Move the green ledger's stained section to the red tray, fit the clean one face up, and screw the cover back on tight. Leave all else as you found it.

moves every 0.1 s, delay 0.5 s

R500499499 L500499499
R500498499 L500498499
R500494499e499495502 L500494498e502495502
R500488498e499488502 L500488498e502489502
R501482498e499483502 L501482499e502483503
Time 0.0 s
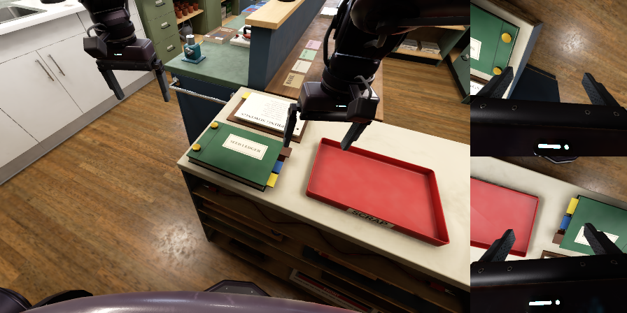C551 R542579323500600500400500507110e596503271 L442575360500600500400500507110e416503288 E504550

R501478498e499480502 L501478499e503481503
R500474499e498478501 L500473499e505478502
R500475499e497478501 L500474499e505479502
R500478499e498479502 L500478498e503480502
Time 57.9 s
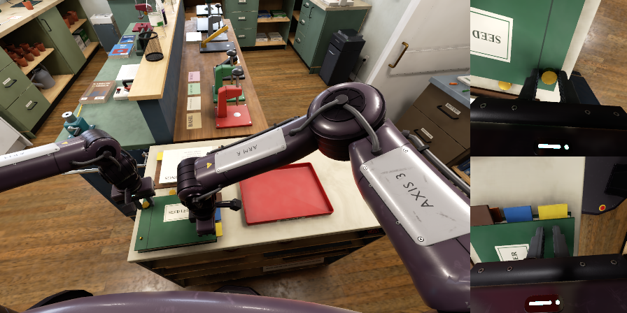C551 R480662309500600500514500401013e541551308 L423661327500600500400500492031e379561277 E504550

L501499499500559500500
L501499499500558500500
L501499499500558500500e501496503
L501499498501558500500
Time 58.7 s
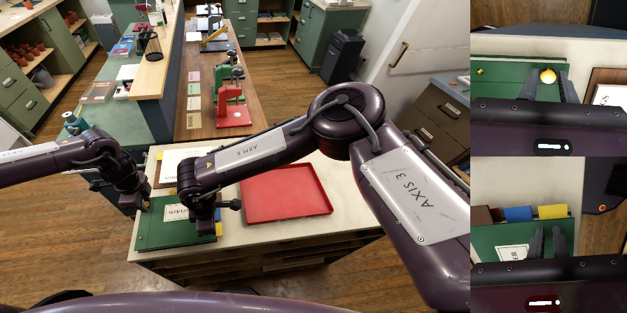C551 R480661309500600500514500401013e541551308 L423661327500600500513500599031e379559278 E504550

L501499500500558500500
L500499499500559500500
L501499499500559500500e502496504
L501499499500558500500
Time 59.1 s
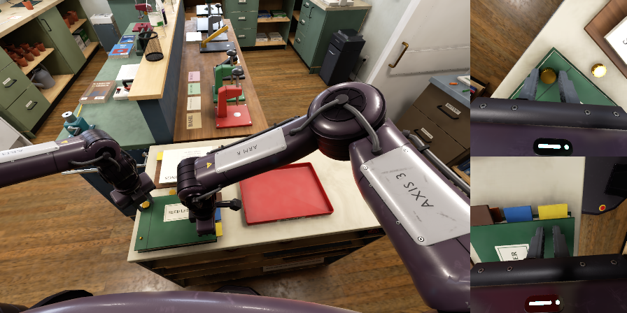C551 R480661309500600500514500401013e542551308 L423661327500600500586500552031e379558278 E504550

L501499499500558500500
L501499498500559500500e503496504
L501499498500559500500
L501499499500558500500
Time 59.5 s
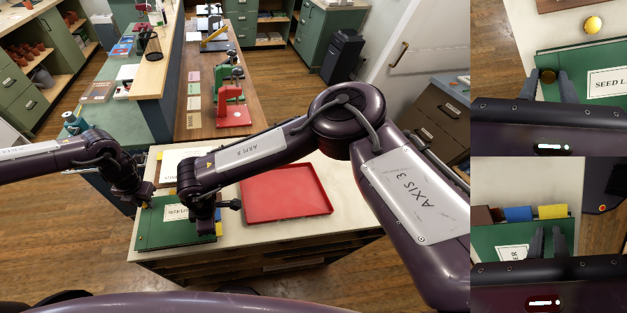C551 R480661309500600500514500401013e542551308 L423660327500600500594500466031e380556279 E504550

L500499499500558500500e502495503
L501499500500554500481
L501499499500534500500
L501499498500512500500
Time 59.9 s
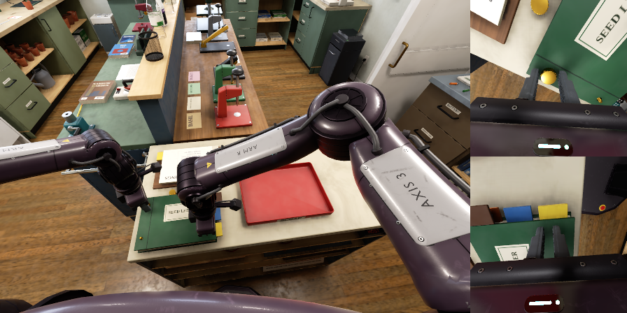C551 R480661309500600500514500401013e542551308 L423661327500600500533500405031e380554279 E504550

hold
hold
hold
L501499499500496500500
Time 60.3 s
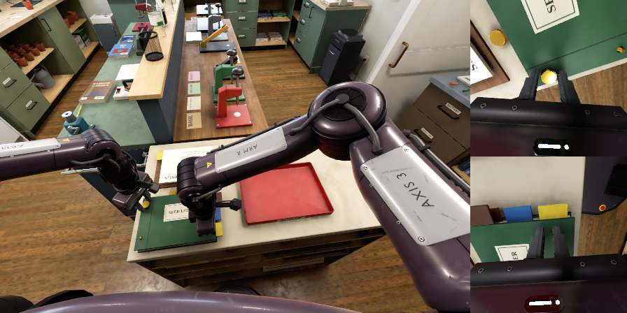C551 R480661309500600500514500401013e542551308 L423660327500600500454500411031e380553280 E504550

L501499499500475500500
L501499499500453500500
L501499499500444500500e502502502
L501499499500442500500
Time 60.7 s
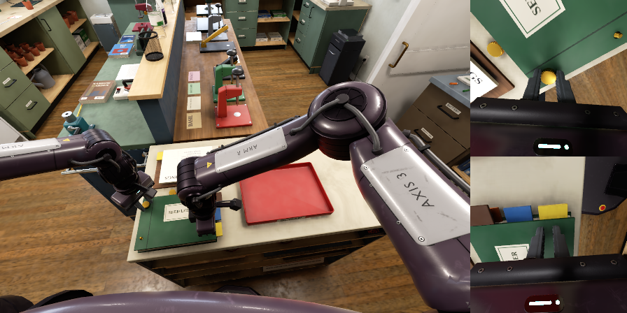C551 R480661309500600500514500401013e542551308 L423660327500600500450500413023e380553280 E504550

L501499499500441500500
L501499499500441500500
L501499499500442500500
L501499498500442500500e500503501
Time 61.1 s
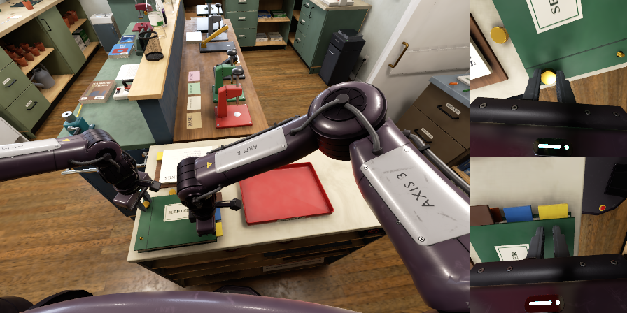C551 R480661309500600500514500401013e542551308 L423660327500600500496500400023e380554280 E504550

L501499498500441500500
L501499498500441500500
L501499498500442500500
L501499498500442500500e501501502
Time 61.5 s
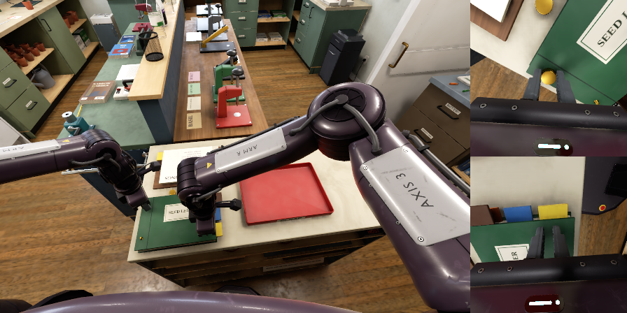C551 R480662309500600500514500401013e541551308 L423661327500600500575500434023e380556279 E504550

L502499498500441500500
L502499498500441500500
L502499499500442500500
L502499499500442500500
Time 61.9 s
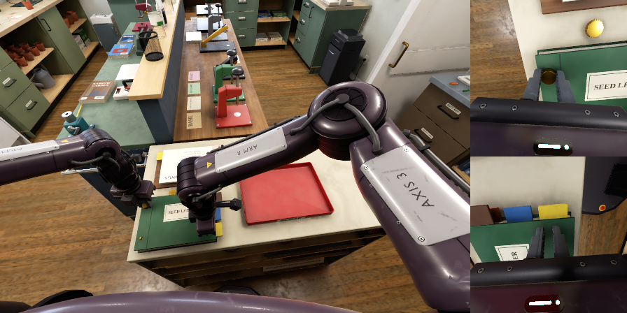C551 R480661309500600500514500401013e542551308 L423660327500600500599500517023e379558278 E504550

L502499499500441500500e500501501
L502499499500441500500
L502499499500442500500
L502499499501441500500
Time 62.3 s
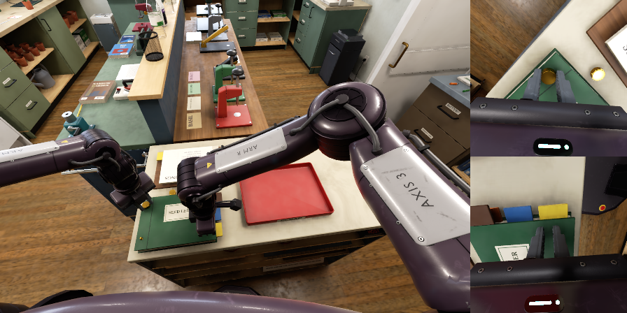C551 R480661309500600500514500401013e542551308 L423661327500600500549500587023e379559277 E504550

L502499499501441500500
L502499499500442500500e501501502
L502499499500442500500
L502499499501441500500
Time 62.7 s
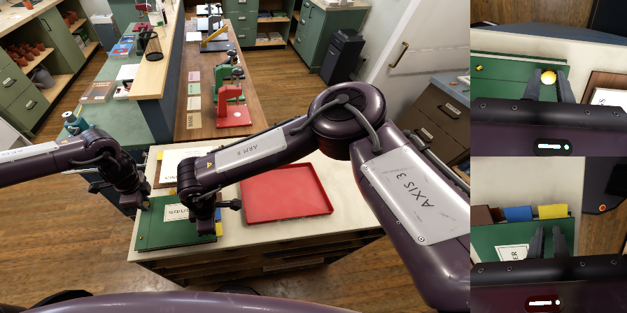C551 R480661309500600500514500401013e542551308 L423660327500600500463500593023e379560277 E504550

L501499499501441500500
L501499499500446500500
L501499499500466500500
hold
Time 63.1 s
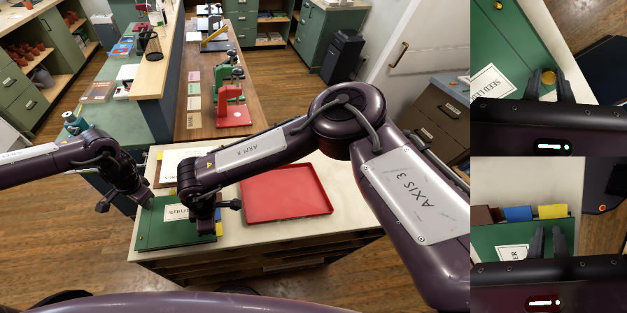C551 R480661309500600500514500401013e542551308 L423660327500600500405500530023e379561277 E504550

L501499499500498500500
Le501496503
hold
hold
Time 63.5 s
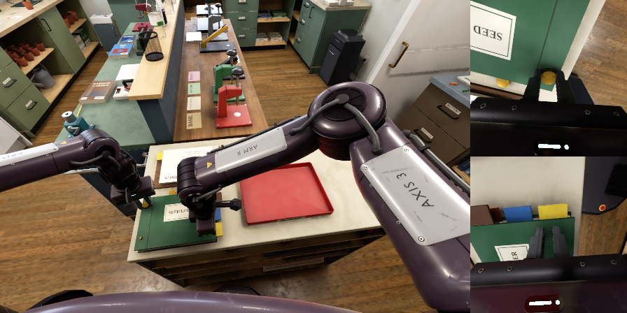C551 R480661309500600500514500401013e542551308 L423660327500600500413500451023e379563276 E504550

L501499499500500500510
L501499499500500500508
hold
hold
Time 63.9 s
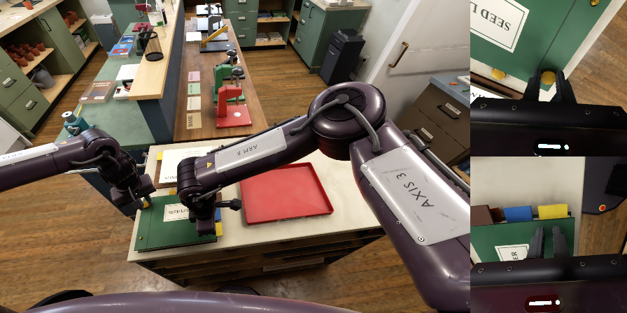C551 R480661309500600500514500401013e542551308 L423660327500600500415500447023e379562276 E504550

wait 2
L501499499500505500500
L501499499500525500500
L501499499500546500500
L501499499500556500500
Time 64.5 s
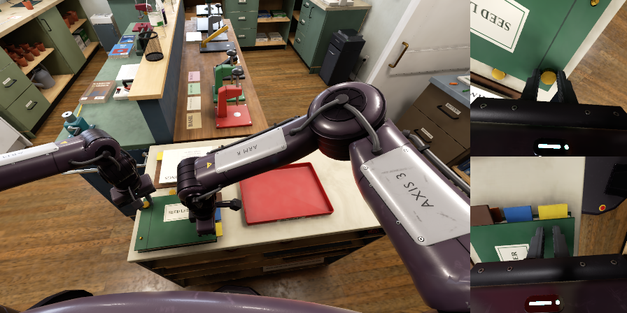C551 R480661309500600500514500401013e542551308 L423660327500600500415500447031e379562277 E504550

L501499499500559500500
L500499499500559500500e501495503
L500499499500559500500
L501499499500558500500
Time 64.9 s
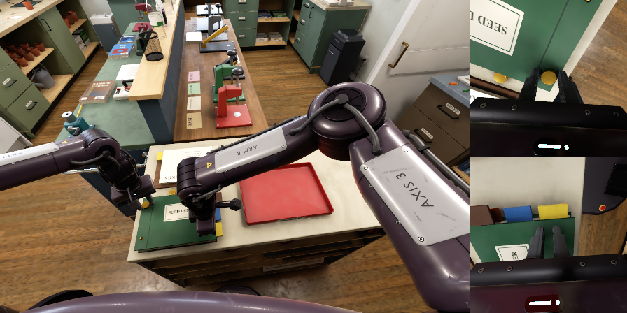C551 R480661309500600500514500401013e541551308 L423660327500600500404500471031e379562277 E504550

L501499498500558500500
L501499499500559500500
L501499499500559500500e502497504
L501499499501558500500
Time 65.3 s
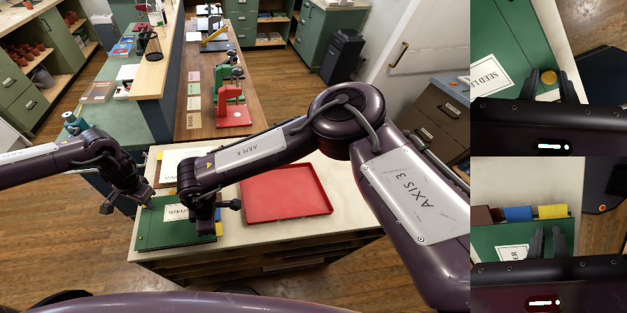C551 R480661309500600500514500401013e541551308 L423660327500600500417500556031e379560277 E504550

L501499499501558500500
L500499499500559501500e502495505
L501499499500559501500
L501498499500558500500
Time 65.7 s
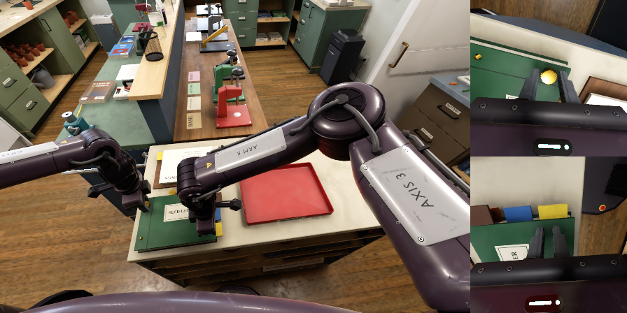C551 R480661309500600500514500401013e541551308 L423661327500600499491501600031e379559277 E504550

L501499499500558500500
L501499499500559500500
L501499499500559500500e502495504
L501499499500558500500
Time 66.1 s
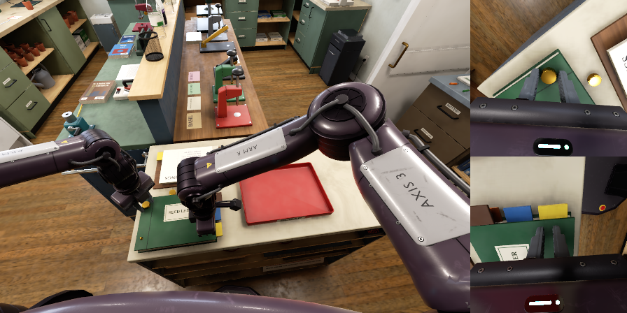C551 R480661309500600500514500401013e542551308 L423660327500600500572500569031e379557278 E504550

L501499499500558500500
L501499498500559500500
L501499499500559500500e503496504
L500499499500558500500
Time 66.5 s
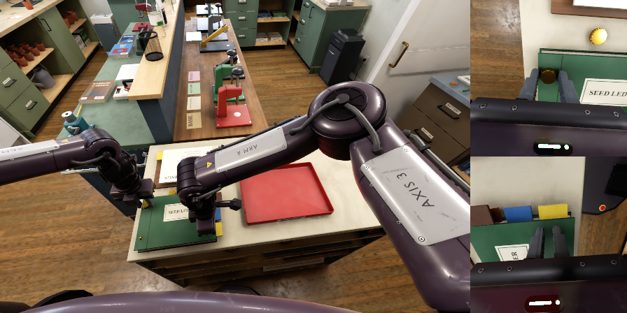C551 R480661309500600500514500401013e542551308 L423660327500600500599500488031e380556279 E504550

L501499499500558500500
L501499499500558500500e502495503
L501499499500555500481
L501499499500534500500
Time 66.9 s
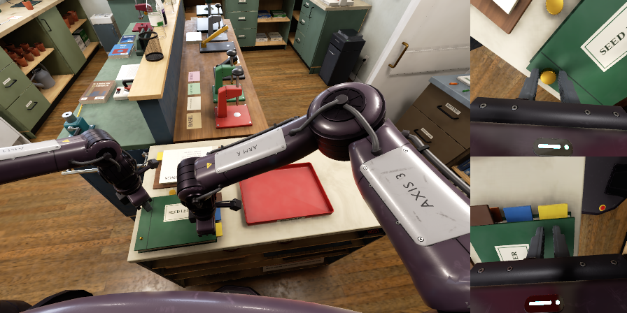C551 R480662309500600500514500401013e541551308 L423660327500600500552500415031e380555279 E504550

L501499499500511500500
L500499499
hold
hold
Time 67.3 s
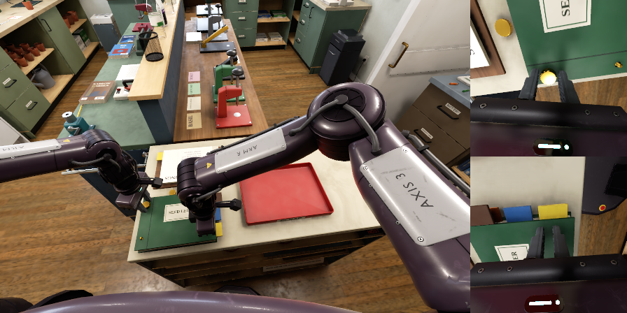C551 R480661309500600500514500401013e542551308 L423660327500600500468500405031e380553280 E504550

L501499499500496501500
L501499499500476501500
L501499499500454500500
L501499499500443500500e501502500
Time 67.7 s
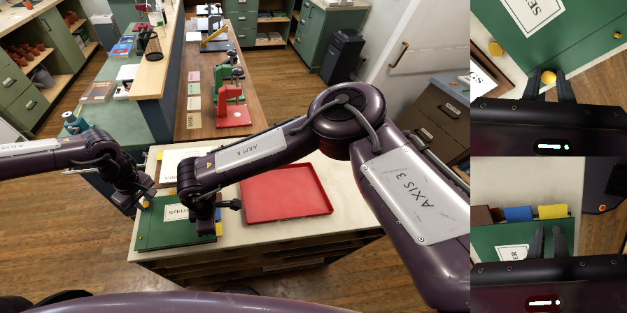C551 R480661309500600500514500401013e541551308 L423660327500600500450500413022e380553280 E504550

L501499499500441500500
L501499499501441500500
L501499499501442500500
L501499498501442500500e499502500
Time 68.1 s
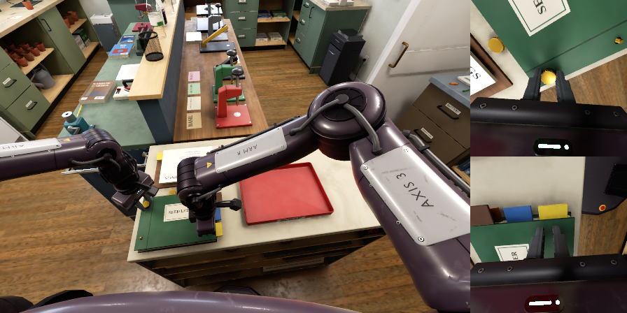C551 R480661309500600500514500401013e541551308 L423660327500600500473500404022e380554280 E504550

L501499498501442500500
L501499498500441500500
L501499498500441500500
L501499498500442500500
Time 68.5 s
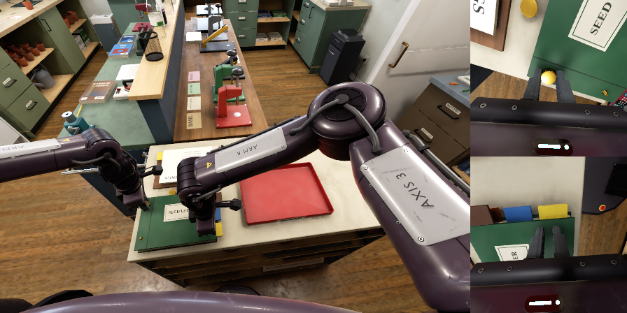C551 R480661309500600500514500401013e542551308 L423660327500600500558500419022e380556279 E504550

L501499498500442500500e501502502
L501499498500441500500
L502499498500441500500
L502499498500441500500
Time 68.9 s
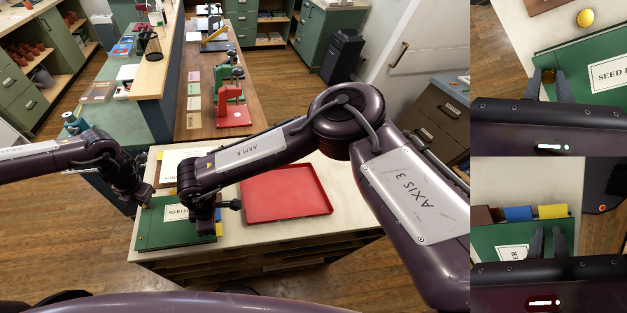C551 R480662309500600500514500401013e542551308 L423660327500600500600500494022e379557278 E504550

L502499498500442500500e501501502
L502499499500442500500
L502499499500442500500
L502499499500441500500
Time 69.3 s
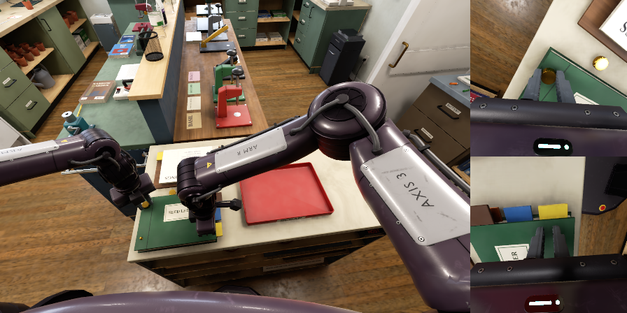C551 R480661309500600500514500401013e542551308 L423660327500600500567500574022e379558277 E504550

L502499499501441500500
L502499499501441500500e501500502
L502499499500442500500
L501499499500442500500
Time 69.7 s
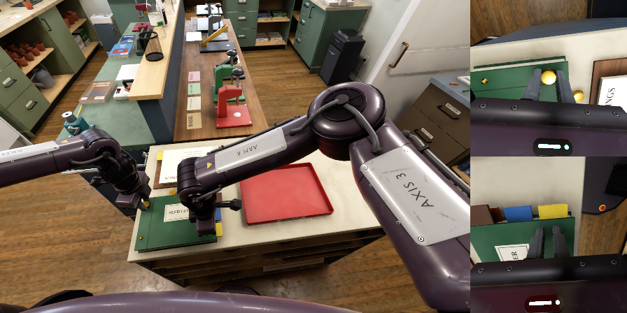C551 R480662309500600500514500401013e542551308 L423660327500600500485500599022e379560277 E504550

L501499499501442500500
L501499499501441500500
L501499499500445500500
L501499499500466500500
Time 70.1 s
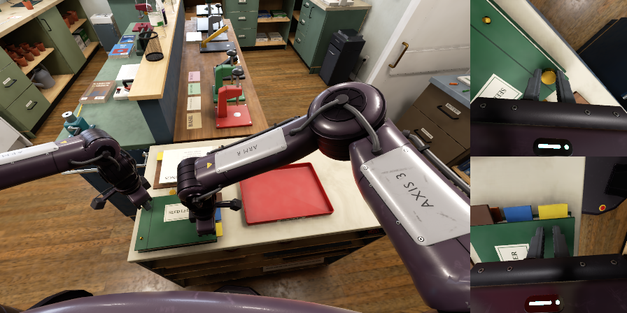C551 R480661309500600500514500401013e542551308 L423660327500600500413500550022e379560277 E504550

hold
hold
hold
L501499499500500500510
